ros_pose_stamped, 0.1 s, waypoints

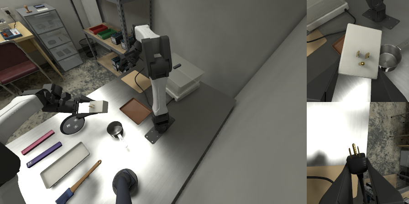R 422 -362 192, 46 44 -78, 77 25 59, 29. L 314 -108 162, -46 -74 -49, -63 66 -41, 55. Camera -110 -55 637, 41 -44 -80, -74 -68 0
right_pose: {position: {x: 0.4217, y: -0.3617, z: 0.1922}, orientation: {x: 0.518, y: 0.787, z: 0.327, w: 0.075}}
right_gripper: {position: 0.0295}
left_pose: {position: {x: 0.3141, y: -0.1076, z: 0.1621}, orientation: {x: 0.224, y: -0.834, z: 0.344, w: 0.368}}
left_gripper: {position: 0.0548}

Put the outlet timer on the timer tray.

right_pose: {position: {x: 0.3995, y: -0.3323, z: 0.2212}, orientation: {x: 0.452, y: 0.796, z: 0.386, w: 0.118}}
right_gripper: {position: 0.0246}
left_pose: {position: {x: 0.3027, y: -0.1089, z: 0.1715}, orientation: {x: 0.244, y: -0.824, z: 0.324, w: 0.396}}
left_gripper: {position: 0.0447}
